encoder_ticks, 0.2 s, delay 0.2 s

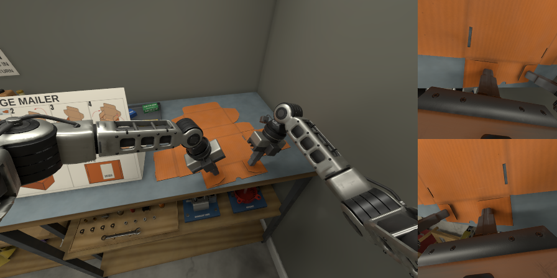R joints 34 28 -21 80 57 -101 10, 484 -223 883, -4 36 -93, 14 -92 -37, 0. L joints 78 7 -105 75 88 -50 76, 465 -85 883, 6 -37 -93, 14 -92 37, 0. Torso joints 481. Base. Head -9 43. Camera 122 -12 1359, 72 -11 -68, -15 -99 0
2433,2361,1812,2953,2694,904,2159,0,2940,2130,857,2897,3048,1478,2913,0,481,0,0,2048,1950,2538

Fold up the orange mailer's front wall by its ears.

2340,2390,1852,3094,2701,895,2269,0,2944,2164,860,2961,3052,1468,2869,0,480,0,0,2048,1951,2537
